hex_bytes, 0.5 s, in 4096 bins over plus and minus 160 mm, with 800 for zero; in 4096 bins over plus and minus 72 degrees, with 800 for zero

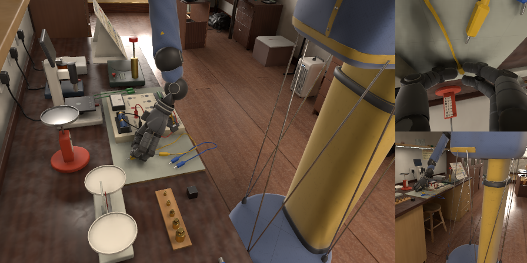R -154 648 727, -47 81 -36, 33 -22 -92, 8, tips 0 -19 159, 15 12 160, -15 12 160. Base. Camera 1431, 5 59 81, 100 -9 0

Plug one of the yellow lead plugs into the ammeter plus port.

7FE8057FE800800800FFF80083B7E78007CD7E98007D67F4800800800
